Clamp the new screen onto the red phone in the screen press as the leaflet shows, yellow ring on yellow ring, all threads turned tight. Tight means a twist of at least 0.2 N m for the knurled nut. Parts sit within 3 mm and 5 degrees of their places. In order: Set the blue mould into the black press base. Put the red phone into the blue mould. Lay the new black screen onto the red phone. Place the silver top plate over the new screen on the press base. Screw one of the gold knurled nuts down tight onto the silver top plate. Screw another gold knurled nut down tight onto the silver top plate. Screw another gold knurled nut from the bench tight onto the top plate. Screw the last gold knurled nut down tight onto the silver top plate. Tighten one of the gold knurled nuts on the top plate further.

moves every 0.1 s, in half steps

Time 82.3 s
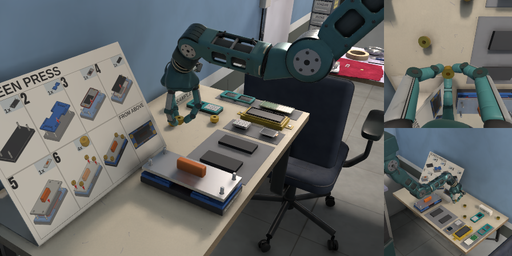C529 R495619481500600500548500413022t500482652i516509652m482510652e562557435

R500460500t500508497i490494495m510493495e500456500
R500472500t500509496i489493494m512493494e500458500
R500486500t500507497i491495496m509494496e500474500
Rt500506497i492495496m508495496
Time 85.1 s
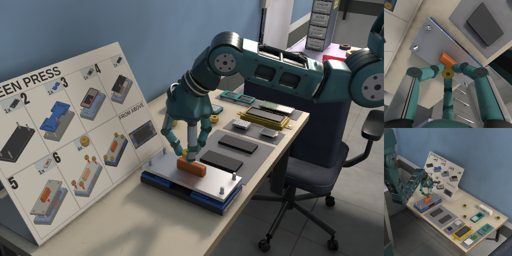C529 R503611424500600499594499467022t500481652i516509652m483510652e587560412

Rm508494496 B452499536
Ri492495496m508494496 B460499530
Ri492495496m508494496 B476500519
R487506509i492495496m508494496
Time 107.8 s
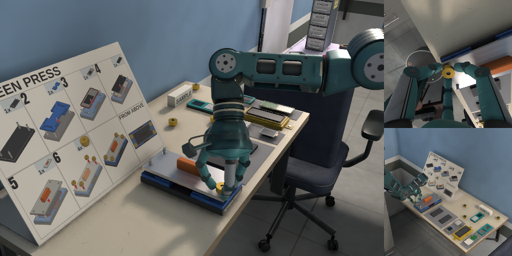C529 R520620408499600501481499598028t500477652i519511652m482510651e583551413

R500498500500374500500
R500500500501374498500i501500500m499501500
R501500498501374498500
R499498498501374498500
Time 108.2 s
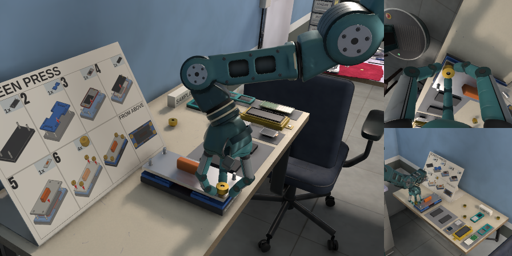C529 R520620409499600500411499546029t500477652i520511652m481511651e567540411

R501500498500374500500m499501501
R501500498500374500500t500499500i501500501
R502500499500374500500m499501501
R501498498502374501500
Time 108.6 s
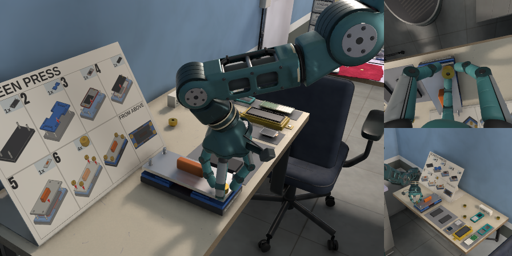C529 R520620408499600499408499460031t500476652i521512653m480512652e564538404

R501500498502374501500
R501500498502374501500
R502500501502376501500
R502500501502376501500
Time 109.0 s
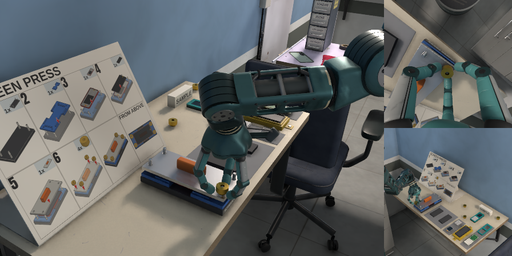C529 R520620408500600499474499404031t500476652i521512653m480512652e577548399

R502500501502374501500
R502500501500374500500
R504502501500374500500
R502502501500376500500
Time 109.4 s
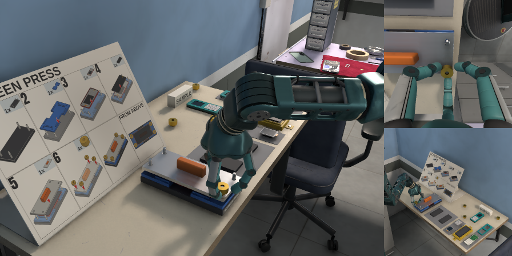C529 R520620408501600500559499419031t500476652i521512653m480512652e594557400

R501500502499382502500
R499500502499390502500
R499500502501416502500
R499500502501458502500
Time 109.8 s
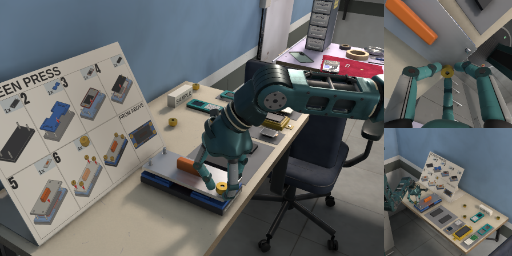C529 R520620408500600500597500474031t500476652i521512653m480512652e603560404

R500500500499488502500
hold
R500500500
hold
Rt500505500i496498500m504498500
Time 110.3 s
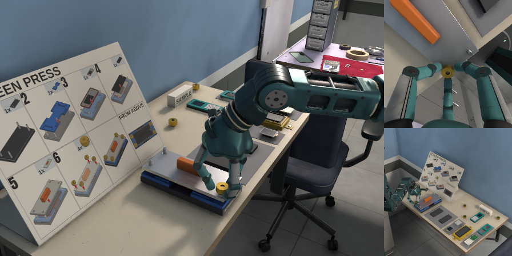C529 R520620408499600500597501476031t500476652i521512653m480512652e603560404

R500500500501502498500
R500500500501508498500t500501500i499499500m501499500
R500500500500516500500t500503499i495497498m504497498
R502502499500540500500t500506497i492495496m508495496
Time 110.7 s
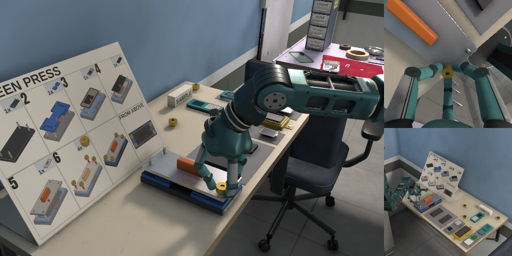C529 R520620408500600500595500467024t500479652i517510652m483510652e603560404

R502502499500574500500t500508496i489494494m510494494
R500500500500602500500t500508496i491495495m509495495
R500500500500616500500i492495496m508495496
R500498500501622498500
